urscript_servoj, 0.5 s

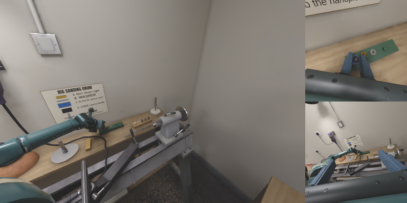R joints 78 43 1 120 -70 88 28, 310 -169 543, 38 90 -20, 89 -41 -18, 110. L joints 29 73 -37 89 -130 48 39, 536 540 48, 62 22 -75, 32 -95 -2, 19. Torso joints 502. Base. Head 18 26. Camera 114 26 512, 86 28 -43, 31 -95 0
servoj([1.3642, 0.7426, 0.0210, 2.0894, -1.2243, 1.5421, 0.4913]) # right
rq_move(0) # right
servoj([0.4978, 1.2798, -0.6487, 1.5519, -2.2696, 0.8308, 0.6754]) # left
rq_move(210) # left
set_torso([0.502])
set_base([0.000, 0.000, 0.0000])
set_head([0.3173, 0.4477])

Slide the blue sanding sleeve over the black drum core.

servoj([1.3677, 0.7434, 0.0218, 2.0882, -1.2223, 1.5432, 0.4930]) # right
servoj([0.4923, 1.3068, -0.6470, 1.5951, -2.2457, 0.8647, 0.6881]) # left
rq_move(255) # left
set_base([0.000, 0.000, 0.0003])
